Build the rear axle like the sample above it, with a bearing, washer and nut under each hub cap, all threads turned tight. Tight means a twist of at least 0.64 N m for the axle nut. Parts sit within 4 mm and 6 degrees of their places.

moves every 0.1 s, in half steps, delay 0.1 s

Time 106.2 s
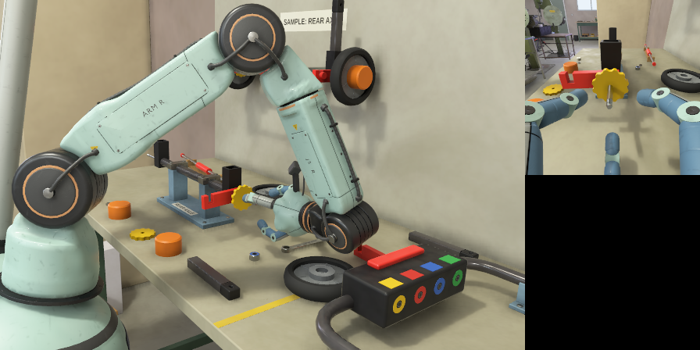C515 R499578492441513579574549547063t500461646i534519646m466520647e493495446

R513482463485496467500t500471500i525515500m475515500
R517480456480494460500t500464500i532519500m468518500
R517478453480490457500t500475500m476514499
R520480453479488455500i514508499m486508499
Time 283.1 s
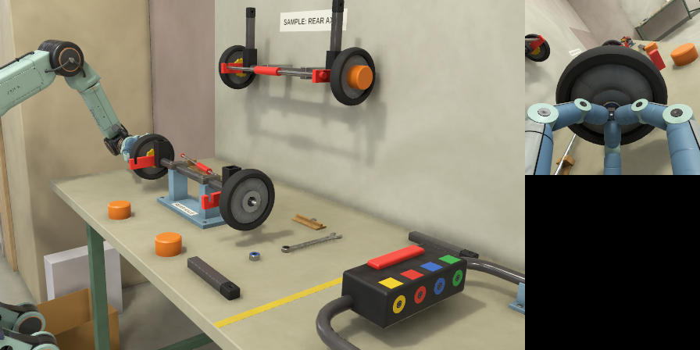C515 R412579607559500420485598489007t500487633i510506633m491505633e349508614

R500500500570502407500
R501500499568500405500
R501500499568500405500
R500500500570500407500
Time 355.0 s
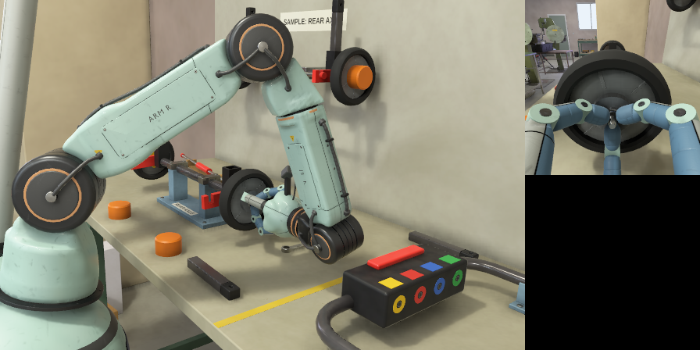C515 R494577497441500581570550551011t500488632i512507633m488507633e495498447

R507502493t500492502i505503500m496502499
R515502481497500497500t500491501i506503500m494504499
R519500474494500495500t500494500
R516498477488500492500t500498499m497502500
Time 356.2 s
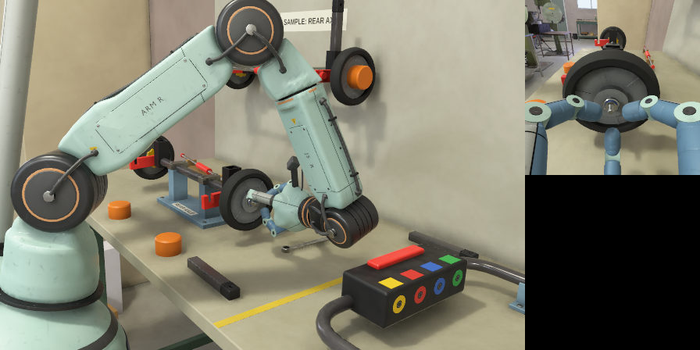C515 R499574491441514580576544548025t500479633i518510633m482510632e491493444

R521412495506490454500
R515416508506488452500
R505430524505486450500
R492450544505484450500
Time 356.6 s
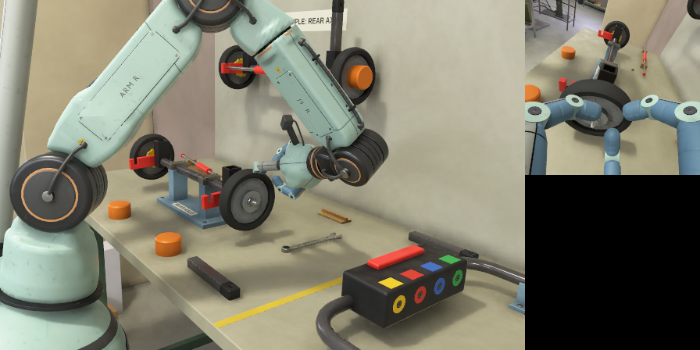C515 R502555493444534575582510557026t500479633i518510633m482510633e473476443

R482468562506482452500
R471486576505480453500
R465496589503478452500
R460498594503476452500
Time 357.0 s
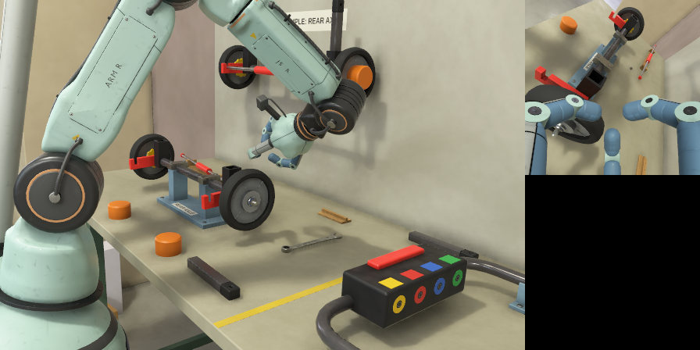C515 R498551506448550569572482567026t500479633i518510633m482510633e463470447

R460500594504476455500
R459500595502474456500
R459500595499472456500
R459500595499468456500
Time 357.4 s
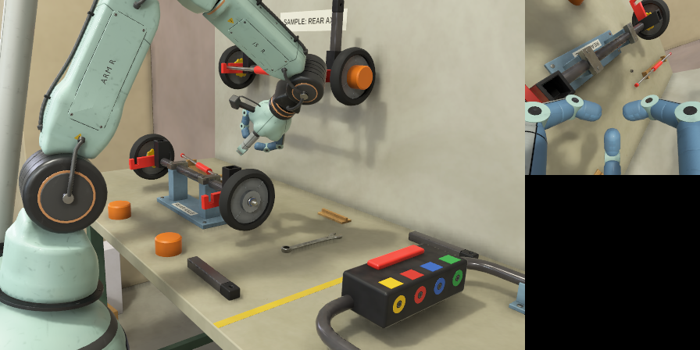C515 R489552527455566560547460579026t500479633i518510633m482510633e453467451

R462500592499468459500
R461504594498466460500
R461508594497464462500
R463516591495464463500
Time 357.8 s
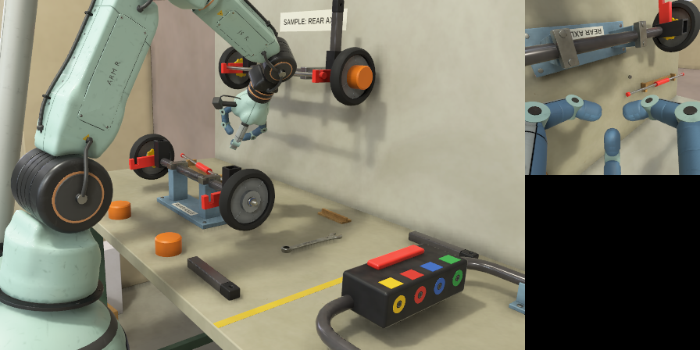C515 R480553547463579548510452587026t500479633i518510633m482510633e450467456

R464524587496462466500
R466532582494460468500
R468542579493460466500
R471552576493460469500
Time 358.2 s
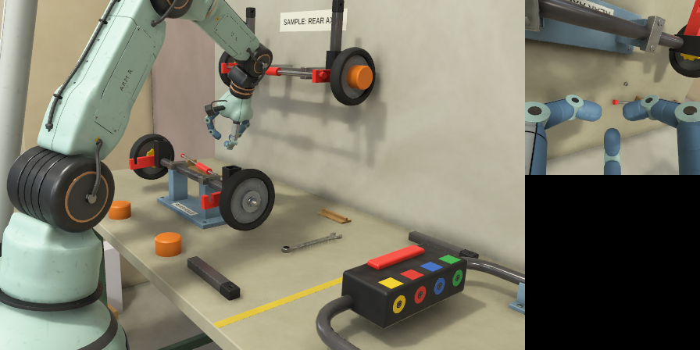C515 R473559566473590535472458586026t500479633i518510633m482510633e451473469

R471558574490458472500
R474566571489458474500
R472570569489456474500
R473570568488456475500
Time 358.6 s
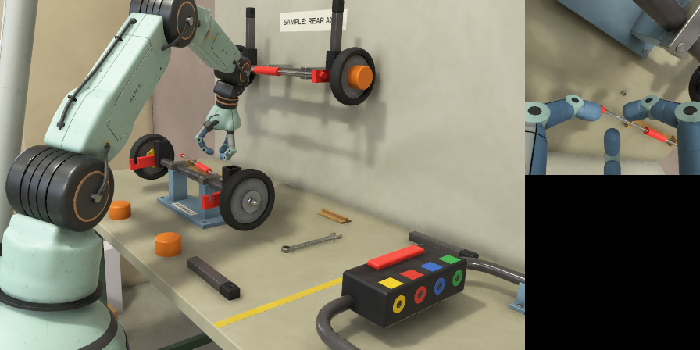C515 R467573581484597520438475574026t500479633i518510633m482510633e451485488

R473572568485456478500
R473570568485456481500
R476568565484458482500
R484558545490472488500
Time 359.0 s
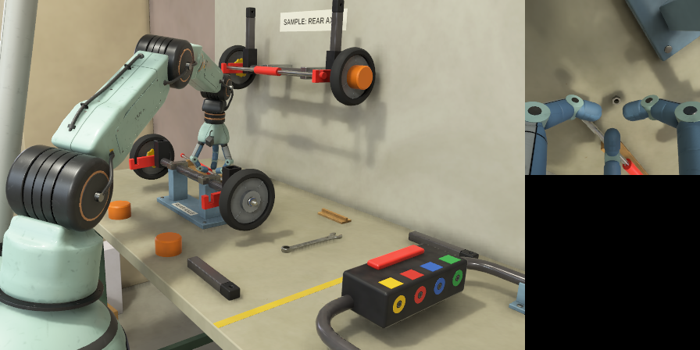C515 R461588596496600504413494549026t500479633i518510633m482510633e446506507

R490546523495486493500
R498522509499494499500
R500506503500498500500
hold
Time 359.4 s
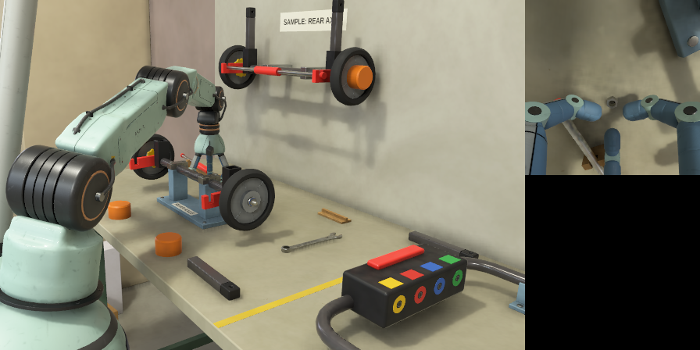C515 R459597600499600499408500540026t500479633i518510633m482510633e443522516

hold
hold
hold
R501502499500490500500
R501502499500476500500
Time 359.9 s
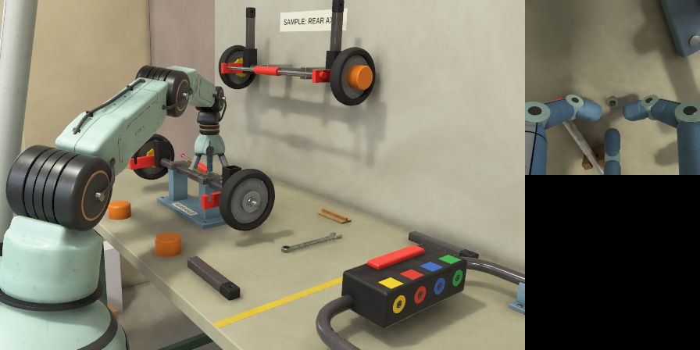C515 R459597600500600500408500540026t500479633i518510633m482510633e443522516

R500504497500464500500
R500506494500458500500
R500510494500460500500
R501514496500468500500
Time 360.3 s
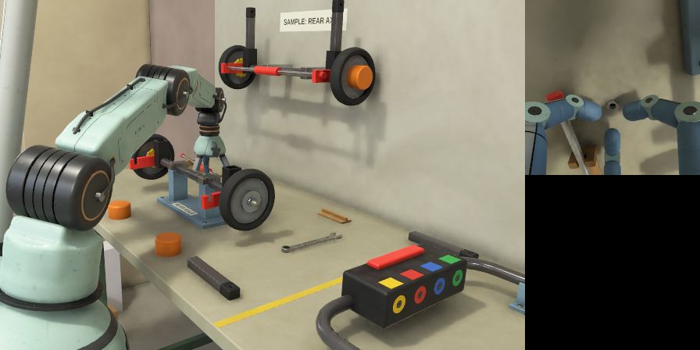C515 R459598599500600500401500516026t500479633i518510633m482510633e443521515

R501520499500484500500
R500524500t500505500i495498500m504498500
R500518500
R500506500500500500500t500505500i495498500m504498500
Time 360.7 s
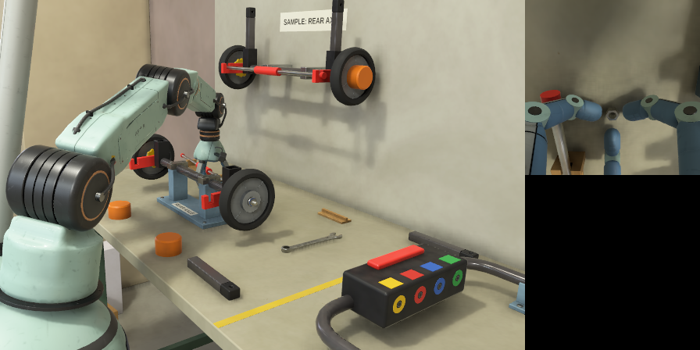C515 R460602599500600500400500501025t500480633i518510633m482510633e444521516

Rt500504500i495497499m504498500
Rt500504500i495497500m504498500
Rt500504500i495497500m504498500
Rt500504500i496497500m504497500
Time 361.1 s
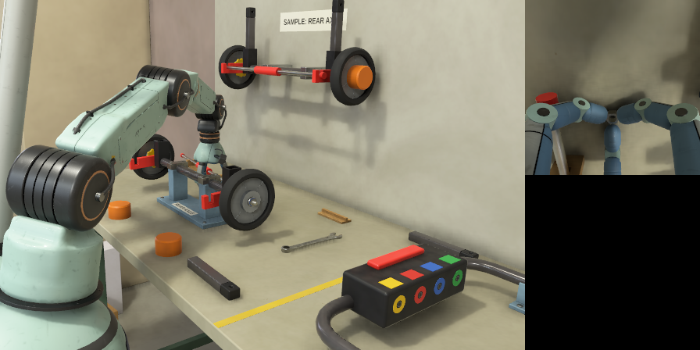C515 R460602599500600500400500501012t500486633i511507633m487507633e444521516

Rt500505500i495497500m504497500
Rt500501499i497498498m503499498
Rt500503497i495497495m505497495
hold
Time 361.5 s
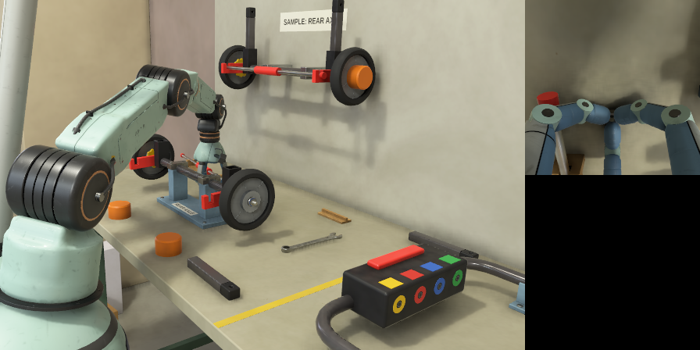C515 R460602599500600500400500501007t500488633i509505634m489506633e444521516

hold
Ri495497496m505497496
Rt500504497i494497495m506497496
Ri493496495m507496495
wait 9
R500490500
R501480499
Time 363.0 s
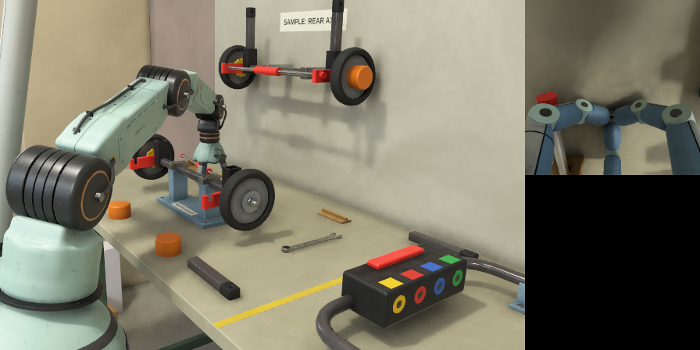C515 R460602599500600500400500501008t500488632i509505633m489506632e444521515

R505472494501502501500
R512468487506504503500
R526458472512508508500
R536446457515514513500
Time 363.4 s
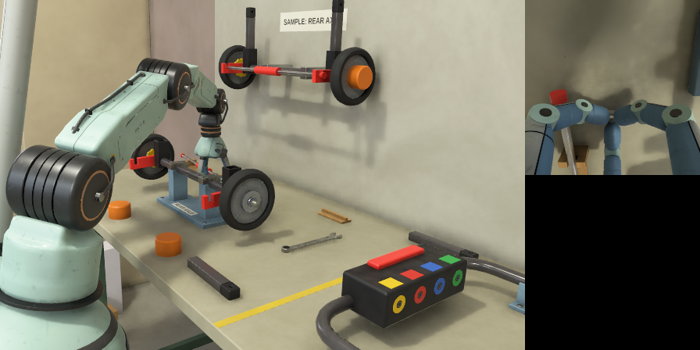C515 R461597598499600502400499503008t500488632i509505633m489506632e445516513

R546436444518516516500
R550434440519518518500
R552436434519518520500
R549442431518518522500
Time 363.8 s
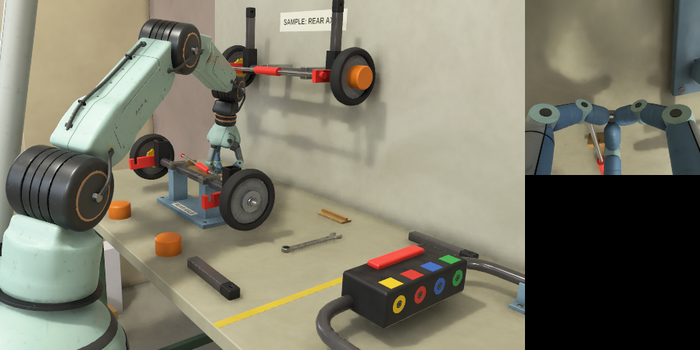C515 R470584587489598516402486514008t500488632i509505633m489506632e452496498

R547446424518518522500
R546452420519518523500
R547460413518518525500
R545468412515516525500
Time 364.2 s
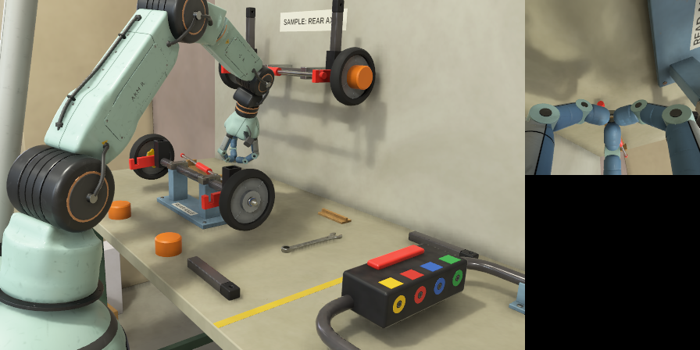C515 R480572571476591533408467524008t500488632i509505633m489506632e456481480

R543472412514516523500
R541474410515516525500
R541474407514514526500
R541474407514514526500
